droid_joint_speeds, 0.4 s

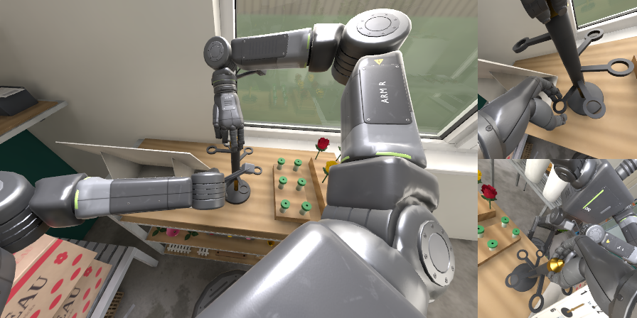R joints -53 134 54 94 147 -98 -116, 358 -247 279, 0 0 -100, -90 44 0, 27, tips 15 26 124, 24 68 125, 7 68 126, -10 40 66, -21 39 59. L joints 90 -4 -103 108 46 -78 115, 335 -174 118, -4 -21 -98, -98 17 0, 34, tips 15 -22 124, 24 -71 126, 6 -72 126, -10 -40 66, -21 -39 59. Torso joints 378. Base. Head -35 47. Camera 58 -48 590, 56 -40 -73, -58 -82 0

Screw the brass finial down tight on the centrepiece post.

[0.23, -0.33, -0.19, 0.22, 0.10, 0.58, 0.90, 0.90, 0.003, 0.020, -0.007, -0.001, -0.010, -0.004, -0.001, -0.009, -0.004, 0.000, 0.000, -0.009, 0.002, 0.003, -0.006, 0.00, 0.00, 0.00, 0.01, 0.00, 0.00, 0.00, 0.64, 0.000, 0.000, 0.000, 0.000, 0.000, 0.000, 0.000, 0.000, 0.000, 0.000, 0.000, 0.000, 0.000, 0.000, 0.000, 0.000, 0.000, 0.000, 0.000, 0.00, 0.00]
